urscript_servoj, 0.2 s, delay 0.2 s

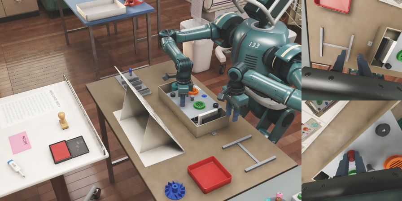R joints 85 23 -87 102 -95 92 -71, 419 -43 92, 0 -1 -100, -49 -87 0, 17. L joints 96 62 -82 127 -80 99 -114, 351 233 178, 0 0 -100, 0 -100 0, 31. Torso joints 392. Base. Camera 1068 1013 1008, -34 -74 -59, -90 44 -4
servoj([1.4775, 0.4031, -1.5177, 1.7884, -1.6570, 1.6099, -1.2458]) # right
rq_move(217) # right
servoj([1.6712, 1.0851, -1.4295, 2.2154, -1.3959, 1.7263, -1.9952]) # left
rq_move(182) # left
set_torso([0.392])
set_base([0.000, 0.000, 0.0000])

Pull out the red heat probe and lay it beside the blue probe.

servoj([1.5220, 0.4033, -1.4790, 1.7902, -1.6057, 1.6533, -1.2275]) # right
rq_move(254) # right
servoj([1.6699, 1.0843, -1.4305, 2.2134, -1.3973, 1.7256, -1.9968]) # left
set_base([0.000, 0.000, 0.0001])
